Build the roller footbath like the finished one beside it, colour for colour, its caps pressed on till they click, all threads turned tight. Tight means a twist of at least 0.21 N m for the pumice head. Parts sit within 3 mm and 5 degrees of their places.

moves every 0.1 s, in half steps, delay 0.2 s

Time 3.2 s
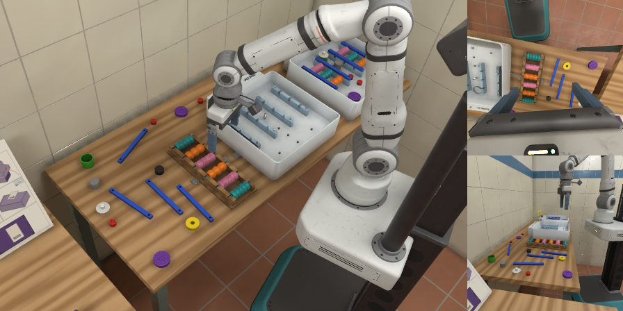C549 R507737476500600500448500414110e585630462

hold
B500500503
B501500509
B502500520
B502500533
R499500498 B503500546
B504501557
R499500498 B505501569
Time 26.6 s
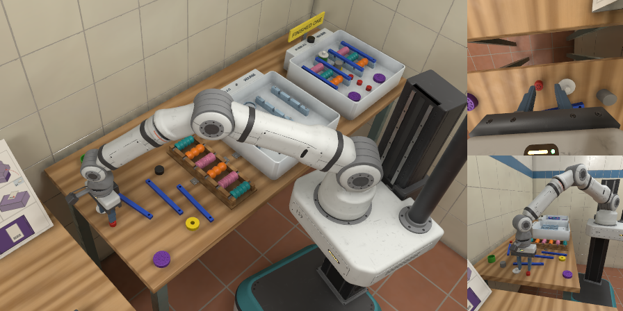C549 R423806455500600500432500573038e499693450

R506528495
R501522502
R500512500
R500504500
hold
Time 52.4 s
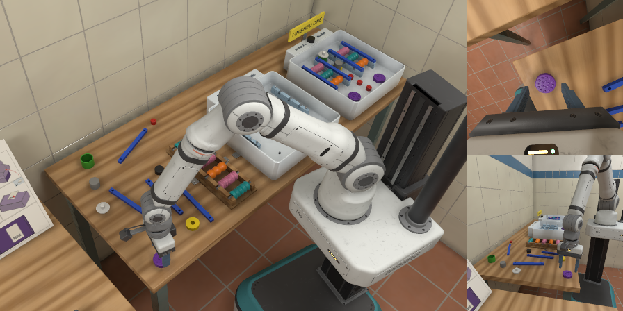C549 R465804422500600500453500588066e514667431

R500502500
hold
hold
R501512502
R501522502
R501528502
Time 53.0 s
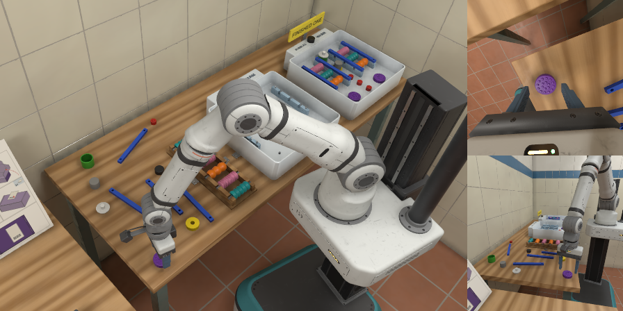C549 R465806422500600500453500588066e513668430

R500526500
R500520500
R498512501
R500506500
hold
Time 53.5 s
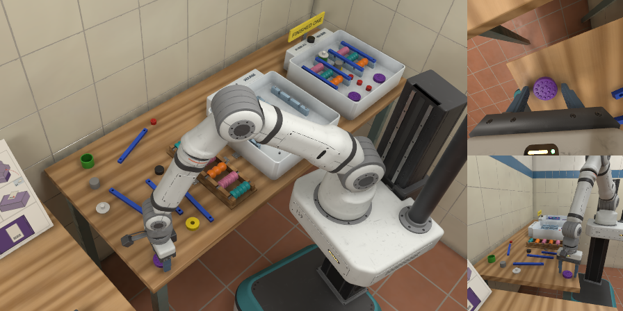C549 R465812422500600500453500588066e510673430

hold
R500500500500500500460
R500500500500500500460
R501500502500500500460
R501498502500500500460
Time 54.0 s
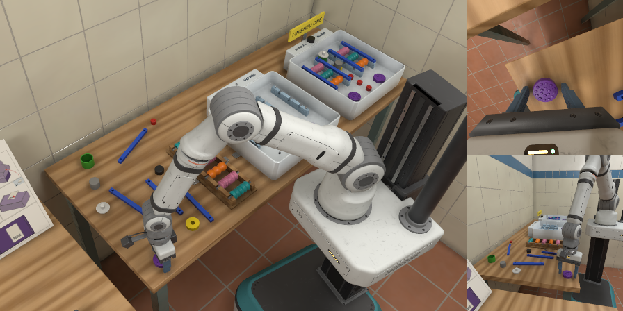C549 R465813422500600500453500588063e510673430

R500498500500500500460
R500500500500500500490
R500496500500500500490
R501480502500500500490
R505458504
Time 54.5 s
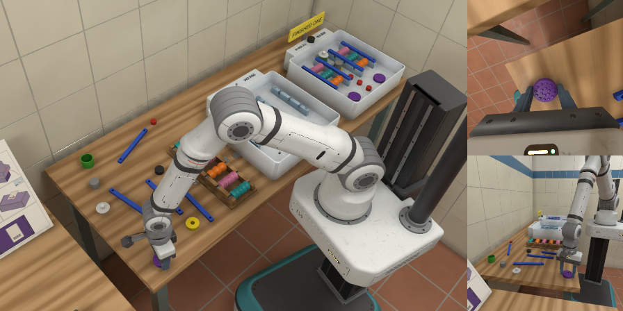C549 R465813422500600500453500588048e510673430

R517436516500502500500
R531422534500504500500
R549426551500506500500
R560438564500508500500
R566452572499508498500
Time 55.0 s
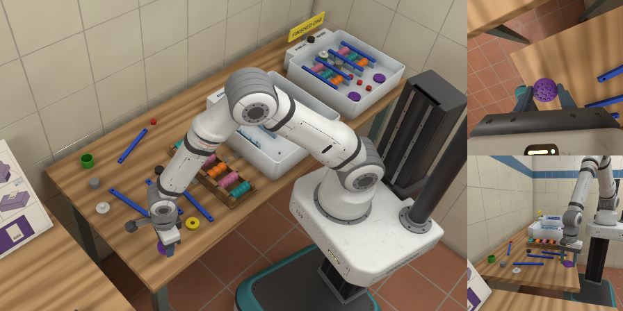C549 R470798427499600500454500589048e517663433

R571460576501508497500
R574470579502508499500
R574476579502508499500
R574480579500508500500
R574482579500510500500
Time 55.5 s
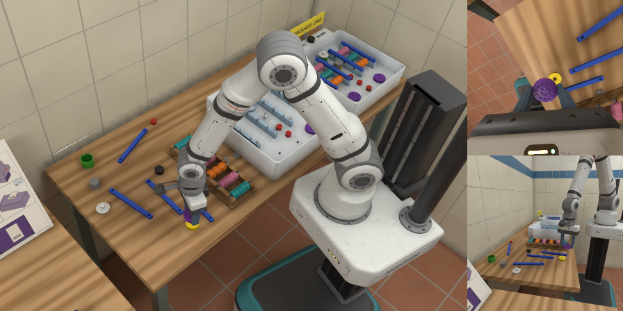C549 R488787446500600500461500592048e532648445

R575486581502510499500
R575490581502508499500
R575492581501508497500
R576492582500508500500
R576494582500510500500
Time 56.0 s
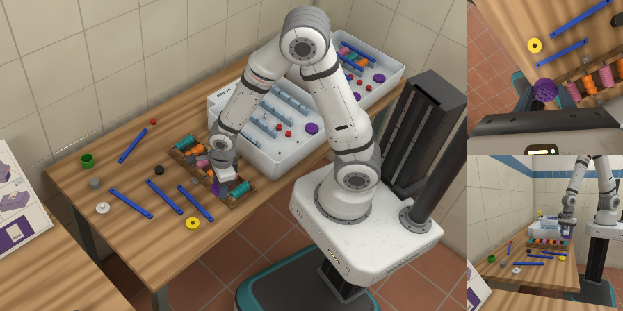C549 R509784467500600500469500595048e544641456

R576498582502510499500
R573498581502508499500
R575500581502508499500
R576502582502510499500
R576504582501510497500
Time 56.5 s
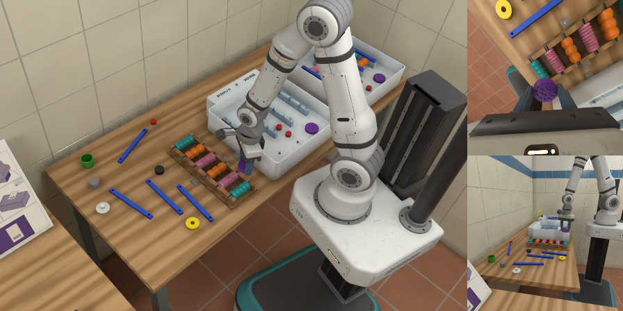C549 R529783488499600499477500597048e556637469

R574508583501508497500
R574514583502508499500
R573526581502508499500
R569536577502508499500
R554552562500506500500
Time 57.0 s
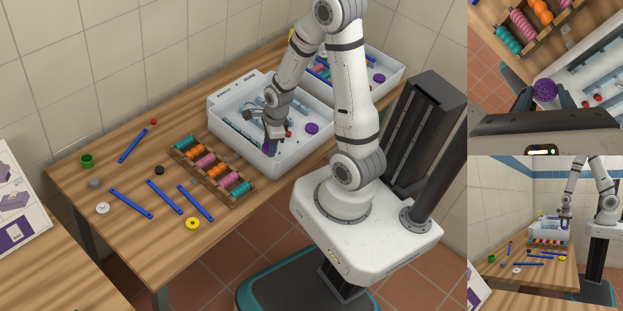C549 R549785510500600500485500599048e566638482

R538562543500504500500
R519556524
R507538510
R501522502502500499500
R500512500
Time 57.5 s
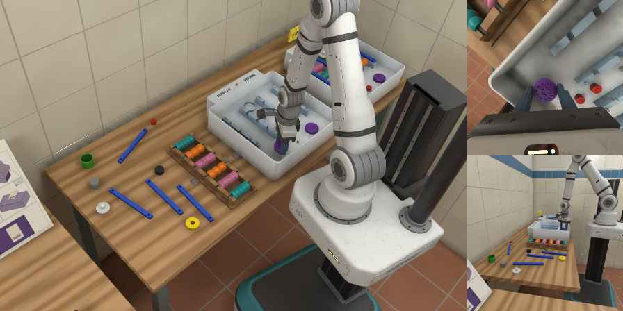C549 R560798521500600499489501599048e568648501

R498506501
hold
hold
R500500500
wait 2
R499504498
R497510499
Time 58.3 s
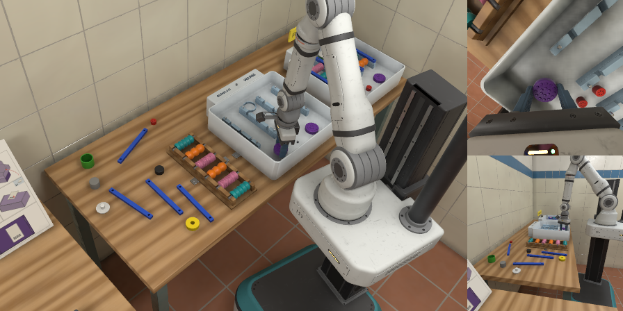C549 R560801521500600500489500599048e567651504

R498512501
R500512500
R500512500
R500510500
R500506500
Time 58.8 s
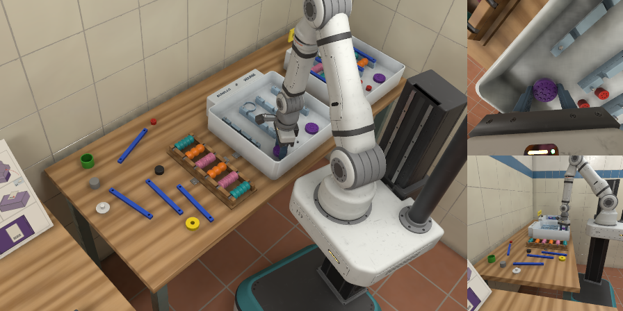C549 R560803521500600500489500599048e566653506

hold
hold
R500504500500500500510
R500504500500500500509
hold
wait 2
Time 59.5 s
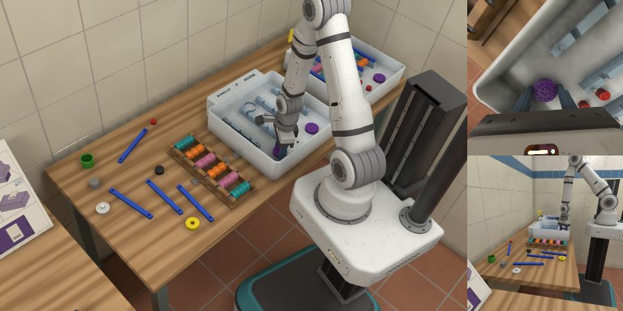C549 R560804521500600500489500599048e565654507

hold
R500492500
R500480500
R502476499
R502482499
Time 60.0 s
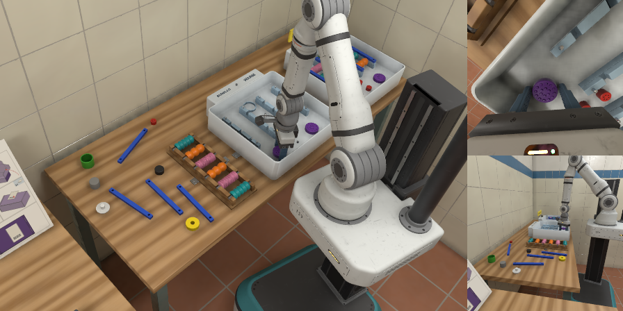C549 R560804522500600500489500599057e566654507

R500490500
hold
hold
R500500500500500500460
R500500500500500500460
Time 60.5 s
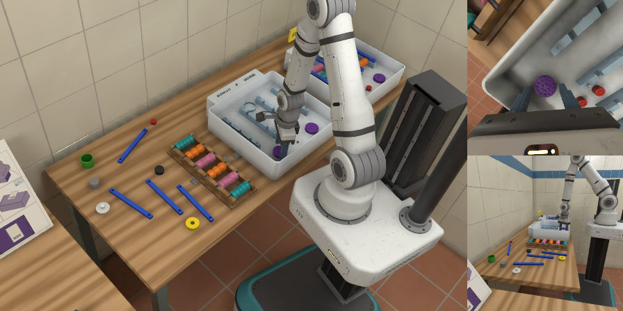C549 R560800521500600500489500599057e567650504

R500500500500500500460
R500500500500500500460
R500500500500500500460
R500500500500500500463
hold
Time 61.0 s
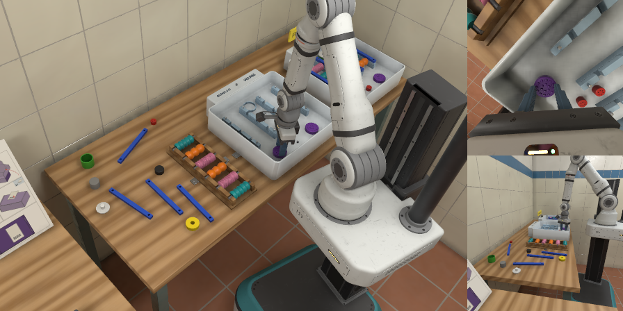C549 R560800521500600500489500599032e567650504

hold
hold
hold
hold
R500508500
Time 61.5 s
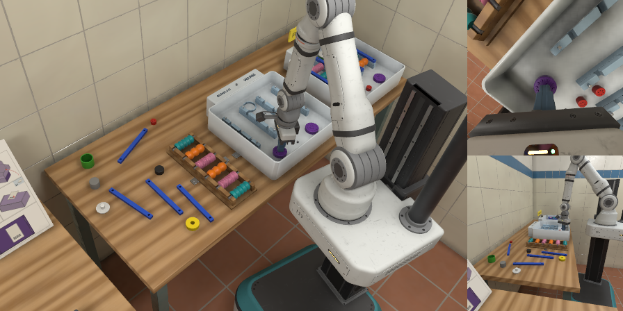C549 R560800521500600500489500599000e567651504

R500516500
R500520500
R500522500
hold
hold
R500502500
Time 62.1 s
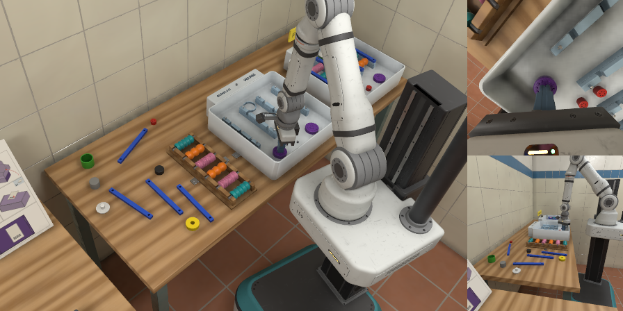C549 R560801521500600501489499599000e566652505

R497480499
R485444497500496500500
R465420493500490500540
R435432488500480500540
R408458487500474500540
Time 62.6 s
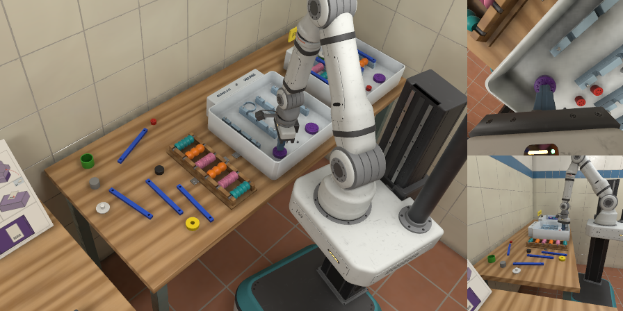C549 R559796521500600500488500599000e568648500

R393482485500470500540
R390496483498468501500
R391500480498468501500
R390500483498468501500
R390502483500468500500
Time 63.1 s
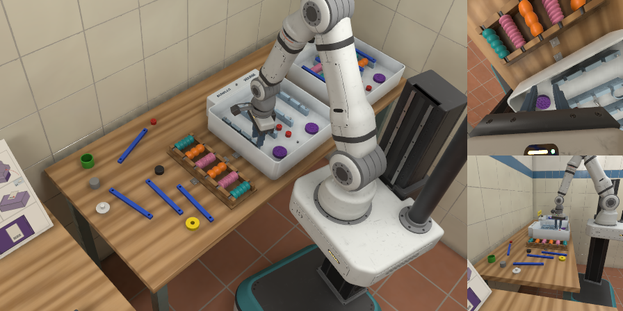C549 R536786518500600500465500594035e559643487

R390504483500468500500
R390504483499468503500
R390504483499468503500
R390506483499468503500
R390510483500468500500
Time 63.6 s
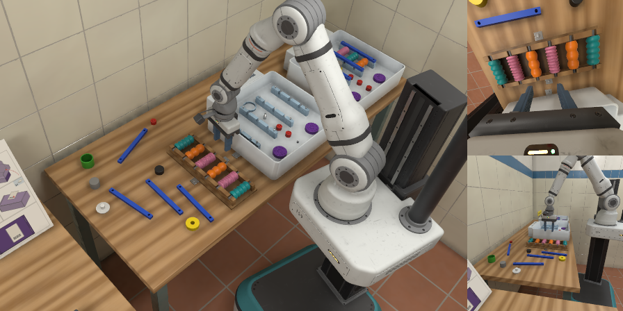C549 R506786513501600500439500580048e544649483

R392514482500468500500
R392520482500468500500
R394528482499468503500
R400536484499470503500
R418548488501476502500
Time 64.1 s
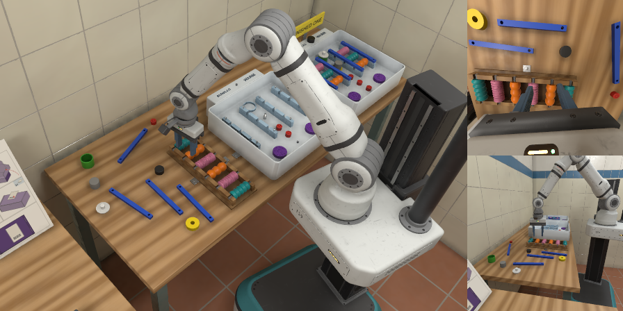C549 R477789508501600500419501558048e528659480

R439558491500482500500
R466552495
R488536499499496503500
R500520500
R503512501
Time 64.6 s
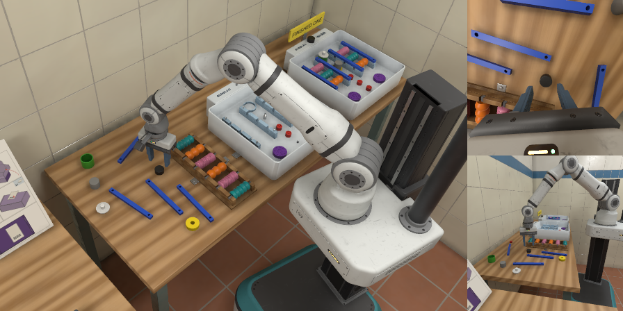C549 R458802505501600500409501541048e515675480

hold
R500502500
hold
hold
hold
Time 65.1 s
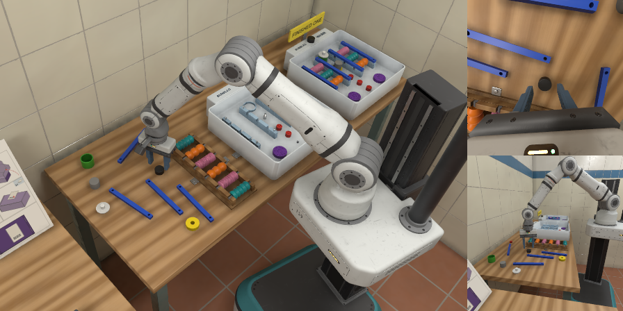C549 R458805505500600500409500541048e514677480

R502512499
R502524499
R500530500
R501526502
R501520502
R500512500
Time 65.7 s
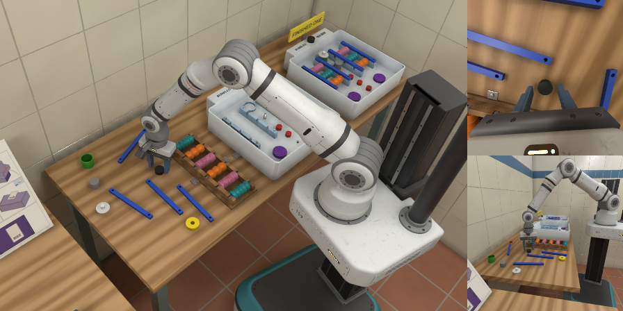C549 R458810505500600500409500541048e512680481

R500506500
hold
R500500500500500500460
R500500500500500500460
R500500500500500500460
R500498500500500500460
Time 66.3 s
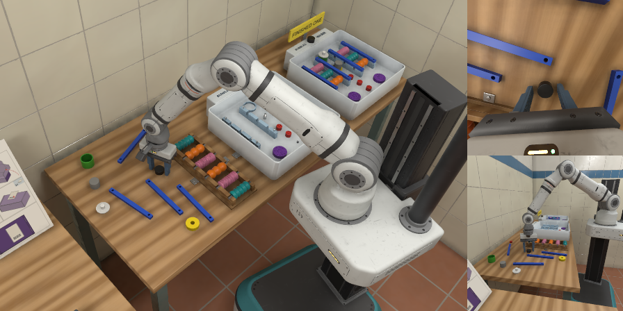C549 R458812506500600500409500541048e511682481

R500498500500500500463
hold
R500496500
R500480500
R502460504
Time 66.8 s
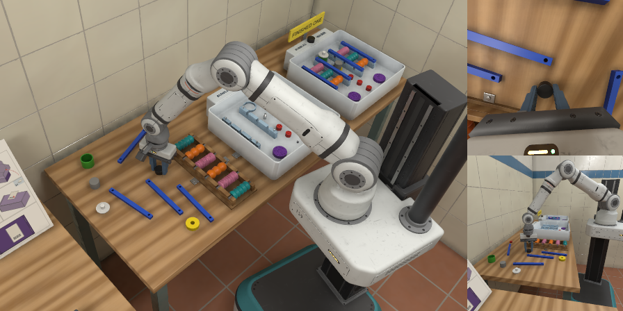C549 R458812505500600500409500541031e511682481

R510436511500496500500
R518418522500492500500
R529414539500488500500
R542420555499482498500
R551434568499478498500
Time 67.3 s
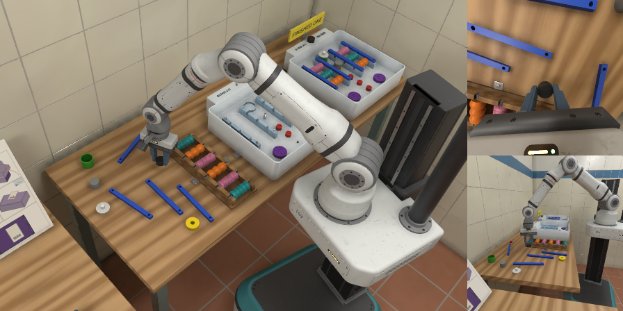C549 R460800508499600500408499538031e517673481

R555448575500474500500
R558460578502472499500
R562466581502472499500
R564474584500472500500
R564478584500472500500
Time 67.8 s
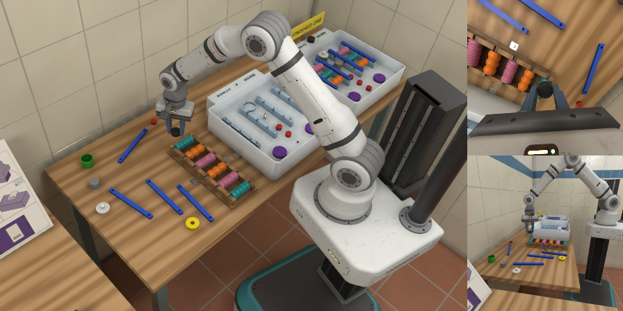C549 R473783525500600500402500518031e530662487

R564484584500472500500
R562488585502472499500
R563492587502470499500
R565494586500470500500
R565496586500470500500
